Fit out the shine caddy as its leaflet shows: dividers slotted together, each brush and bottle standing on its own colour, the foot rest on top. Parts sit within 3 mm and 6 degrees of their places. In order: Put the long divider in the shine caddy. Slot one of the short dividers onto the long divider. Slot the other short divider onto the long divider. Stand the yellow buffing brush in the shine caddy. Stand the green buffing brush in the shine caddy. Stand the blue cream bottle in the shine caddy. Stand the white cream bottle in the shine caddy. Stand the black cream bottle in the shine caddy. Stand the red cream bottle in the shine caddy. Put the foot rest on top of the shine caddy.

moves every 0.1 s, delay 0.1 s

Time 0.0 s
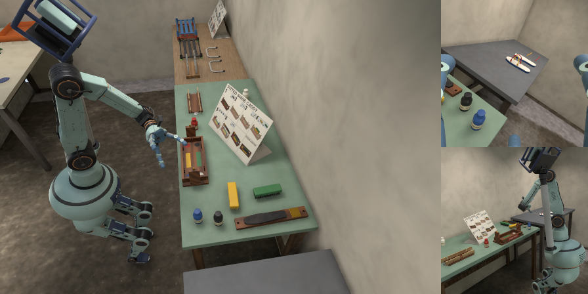C547 R445699431555512417417512446142t500418647i571541647m429541647e363626449

hold
B503501504
B512504516
B523507532
B533511546
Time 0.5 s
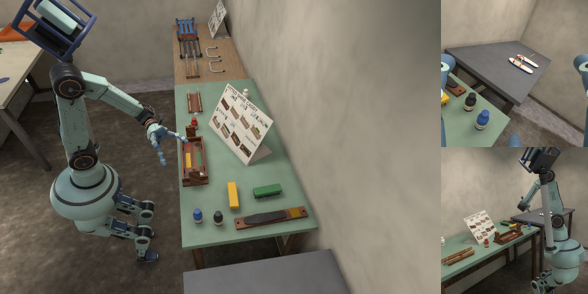C547 R447699435558512419418512444142t500418647i571541647m429541647e364626450

B542515558
B548518566
B551519570
B551519572
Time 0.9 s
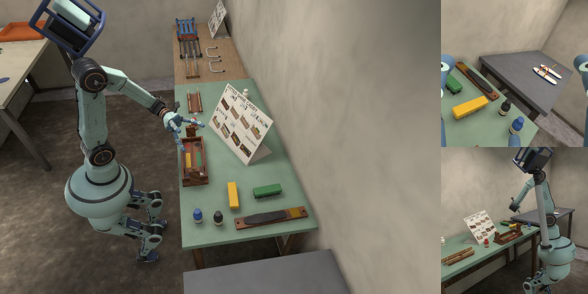C547 R466699460571512431430512430142t500418647i571541647m429541647e380626460

B549518569
B544516561
B536513551
B527510539
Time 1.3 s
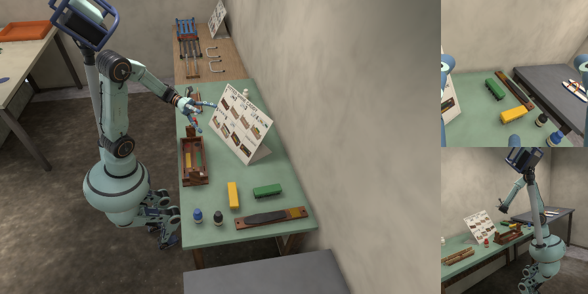C547 R481699493583512446445512418142t500418647i571541647m429541647e396626476

B516505522
hold
hold
hold
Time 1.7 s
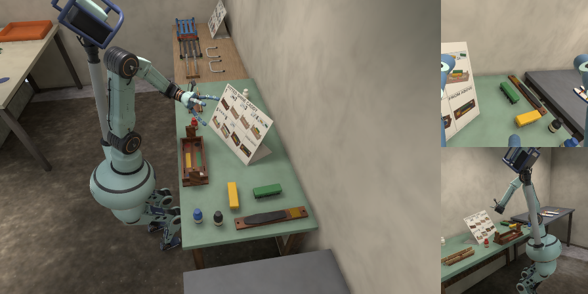C547 R484699503586512451449512415142t500418647i571541647m429541647e402626483

hold
hold
hold
hold
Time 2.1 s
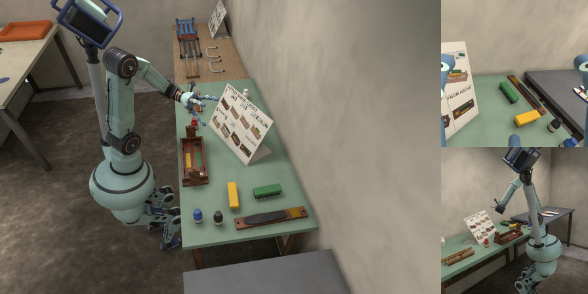C547 R483699502586512451449512415142t500418647i571541647m429541647e401626482

hold
B501502500
B502505500
B504510500
B506516500
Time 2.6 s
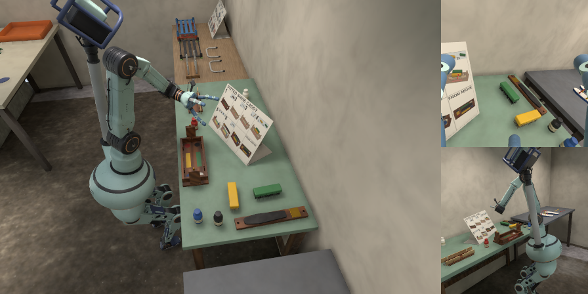C547 R483699503586512451449512415142t500418647i571541647m429541647e401626483

B508521500
B509525501
B510528501
B512531501
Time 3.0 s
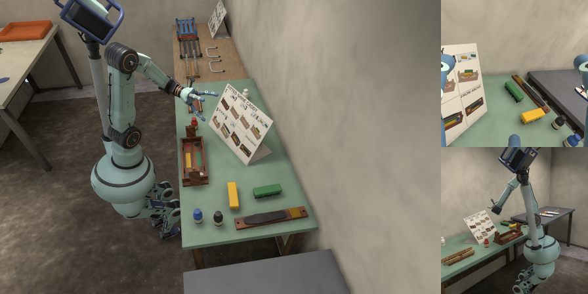C547 R482699514586512451450512414142t500418647i571541647m429541647e400626492

B513534501
B514536501
B514536500
B514537500
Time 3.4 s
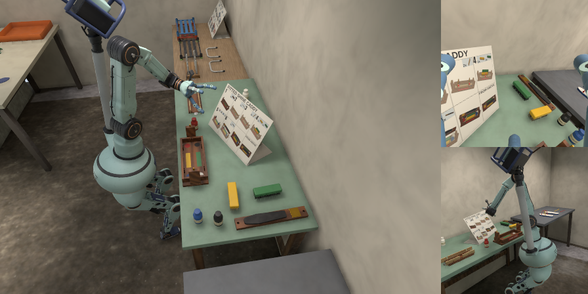C547 R479699530586512451450512414142t500418647i571541647m429541647e398626507

B514537501
B514537501
B514535501
B513532501
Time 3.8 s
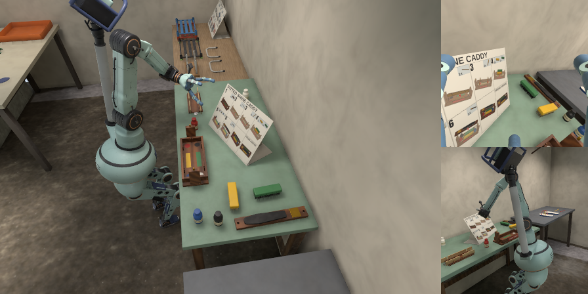C547 R477699547586512451450512414142t500418647i571541647m429541647e395626524

B511529500
B510526500
B508523500
B507518501
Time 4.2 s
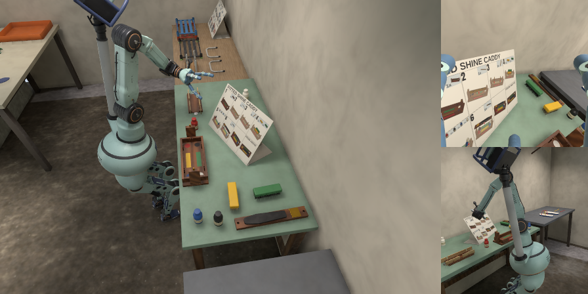C547 R475699560586512451450512414142t500418647i571541647m429541647e393626538

B505513501
B503508500
hold
hold
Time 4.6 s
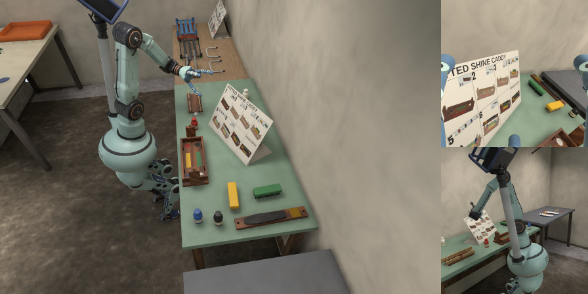C547 R474699565587512451450512414142t500418647i571541647m429541647e392626544

hold
hold
hold
hold
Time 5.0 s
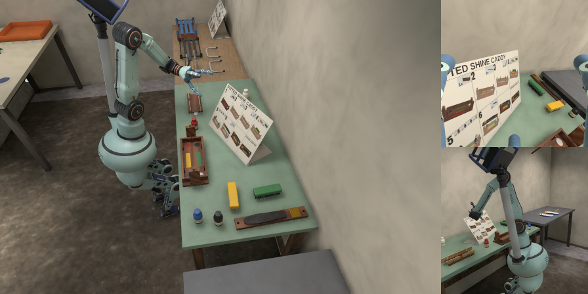C547 R474699565587512451450512414142t500418647i571541647m429541647e392626544

B502505500
B506513500
B509521499
B510525499
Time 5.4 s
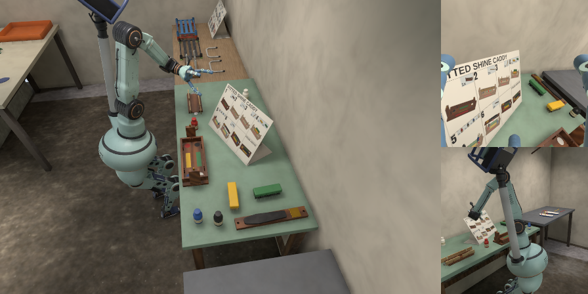C547 R473699568587512451450512414142t500418647i571541647m429541647e392626547

B509522499
B506516500
hold
hold
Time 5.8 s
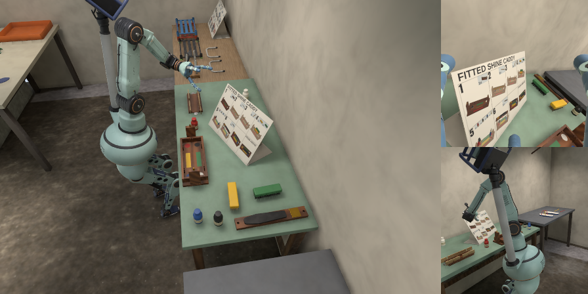C547 R472699578586512451450512414142t500418647i571541647m429541647e391626557

hold
hold
hold
hold
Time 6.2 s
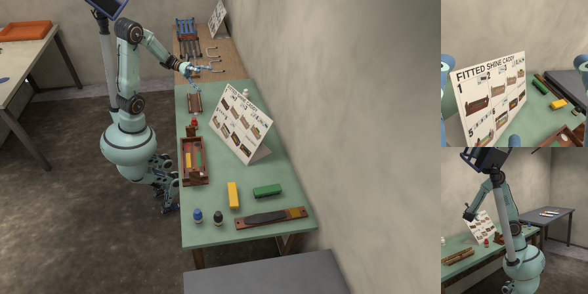C547 R472699577586512451450512414142t500418647i571541647m429541647e390626557

hold
hold
B502506500
B506514499
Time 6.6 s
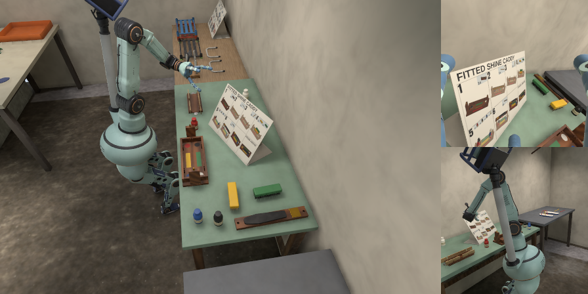C547 R472699577586512451450512414142t500418647i571541647m429541647e390626557

B509522498
B509524498
B508521499
B505513500
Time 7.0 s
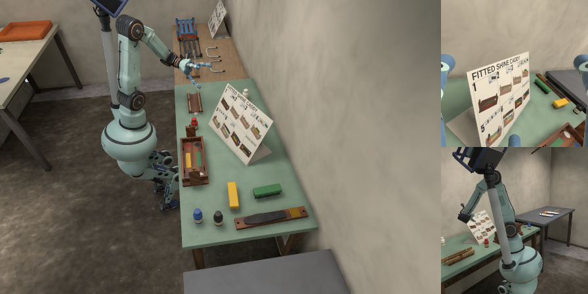C547 R471699587586512451450512414142t500418647i571541647m429541647e389626565

hold
hold
hold
hold
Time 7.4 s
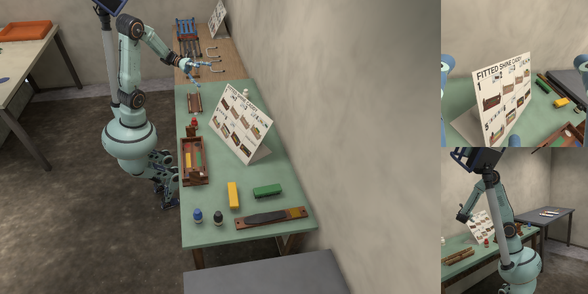C547 R471699588586512451449512415142t500418647i571541647m429541647e389626569

hold
hold
hold
R497514496503503506500t500511500i491495500m509495500
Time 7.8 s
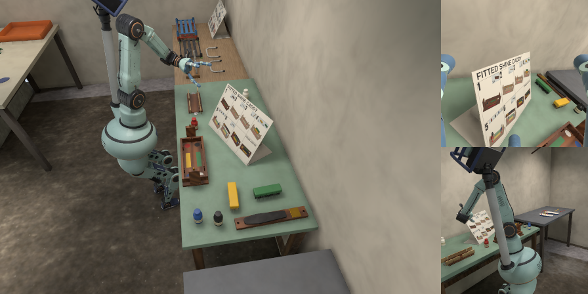C547 R471699588586512451450512414142t500418647i571541647m429541647e389626568

R494528492505507513500t500512500i490494500m510494500
R492537490507509518500t500511500i491495500m509495500
R490542489510510521500t500507499i491495499m509495499
R487543492512510521500t500506500i491495500m509495500
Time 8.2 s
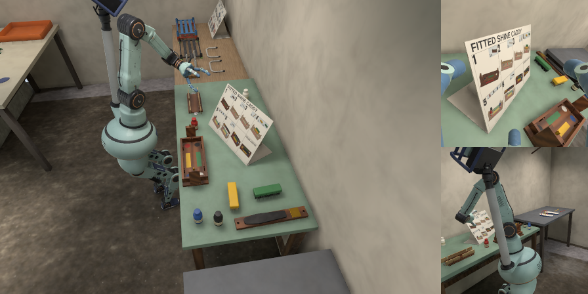C547 R468712585576532444439507421123t500431647i560535647m440535647e390626570

R484543497513510520500t500505500i491495500m509495500
R483541502515509519500t500506500i490494500m510494500
R482539507517509518500t500507500i490494500m510494500
R482536511518510517500t500508500i490494500m510494500
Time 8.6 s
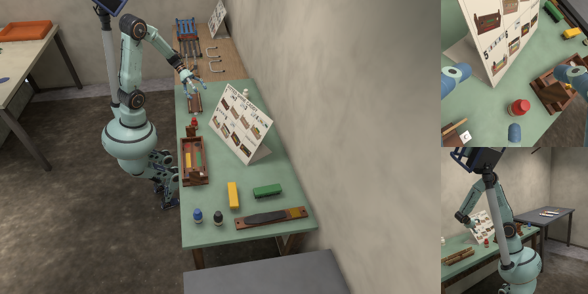C547 R460731584554563444427502432100t500438647i549528647m451528647e392627571

R483533516519510516500t500508500i490494500m510494500
R486530522521510514500t500508500i490494500m510494500
R489526525521509511500t500508500i489494500m511494500
R493522529523510509500t500508500i489494500m511494500
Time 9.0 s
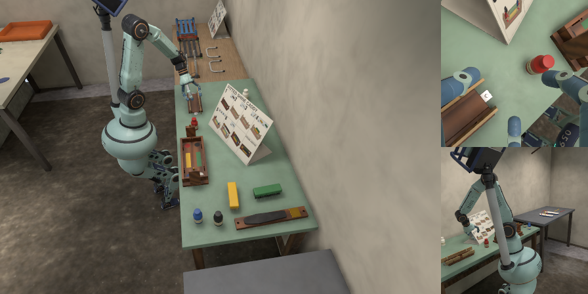C547 R452746592531586459417503444075t500448647i537521647m463521647e394628572

R497518532524510507500t500511500i489494500m511494500
R502513534524511505500t500512500i489494500m511494500
R507509534523511503500t500512500i495497500m505497500
R514504533523512500500t500512500i495497500m505497500
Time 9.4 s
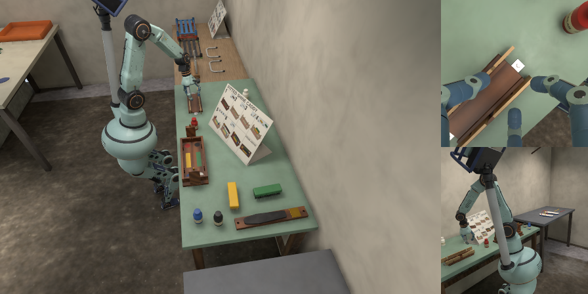C547 R451753607517597486409511461047t500461647i524514647m476514647e396629573

R518501531522512498500t500513500i496498500m504498500
R519498526519511498500t500503499i494496498m506496498
R517497520515509497500t500512495i482489491m518489491
R510498511509505498500t500504499i495497498m505497498
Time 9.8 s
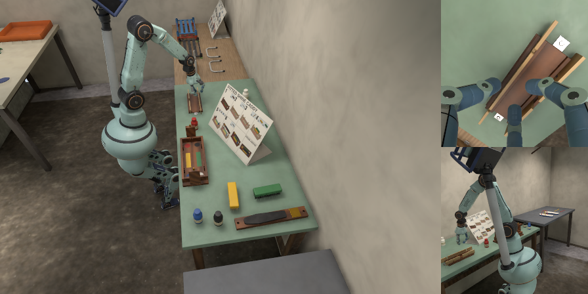C547 R459754620519597511404521481031t500473646i519511646m481511646e399630574

Rt500512497i489494495m511494495
Rt500498503i510506505m491506505
R500500500i509505504m491505504
R500502501499500501500
